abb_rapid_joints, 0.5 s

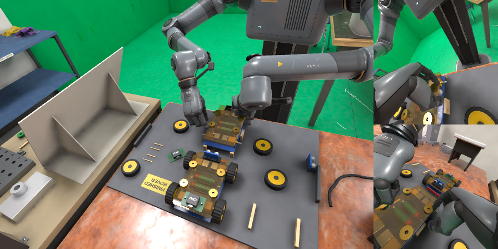R joints 28 60 -41 120 56 -56 39, 535 -119 81, -15 26 -95, 92 40 -4, 15, tips 17 26 123, 26 69 125, 6 44 75, -13 40 67. L joints 67 39 -66 93 115 -83 -81, 464 1 83, -3 -1 -100, 81 59 -3, 15, tips 17 -26 123, 26 -71 125, 6 -44 75, -13 -40 66. Torso joints 593. Camera 992 161 595, -56 -45 -69, -53 84 -12
T_ROB_R: MoveAbsJ [27.9,59.6,-40.8,120.4,56.5,-55.8,38.8], vmax, fine, tool0;
T_ROB_R: g_MoveTo 14.5;
T_ROB_R: Set_thumb [16.7,25.6,123.4];
T_ROB_R: Set_index [25.6,69.4,125.0];
T_ROB_R: Set_middle [5.6,43.9,74.5];
T_ROB_R: Set_ring [-13.1,39.9,66.9];
T_ROB_L: MoveAbsJ [67.2,39.4,-66.1,93.5,115.1,-83.0,-81.2], vmax, fine, tool0;
T_ROB_L: g_MoveTo 14.6;
T_ROB_L: Set_thumb [16.5,-26.1,123.3];
T_ROB_L: Set_index [25.7,-70.9,125.1];
T_ROB_L: Set_middle [5.6,-43.5,74.9];
T_ROB_L: Set_ring [-13.1,-40.3,66.2];
Set_torso [593.3];

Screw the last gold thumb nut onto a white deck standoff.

T_ROB_R: MoveAbsJ [31.3,54.6,-43.4,117.9,53.4,-57.8,41.1], vmax, fine, tool0;
T_ROB_R: g_MoveTo 13.2;
T_ROB_R: Set_thumb [16.5,25.4,123.4];
T_ROB_R: Set_index [25.1,66.8,124.8];
T_ROB_R: Set_middle [5.6,43.9,74.2];
T_ROB_R: Set_ring [-13.2,39.8,66.9];
T_ROB_L: MoveAbsJ [67.2,37.2,-66.3,95.2,113.7,-81.2,-77.8], vmax, fine, tool0;
T_ROB_L: g_MoveTo 12.1;
T_ROB_L: Set_thumb [16.6,-25.9,123.3];
T_ROB_L: Set_index [25.1,-66.1,124.3];
T_ROB_L: Set_middle [5.6,-43.5,75.0];
T_ROB_L: Set_ring [-13.2,-40.2,65.8];
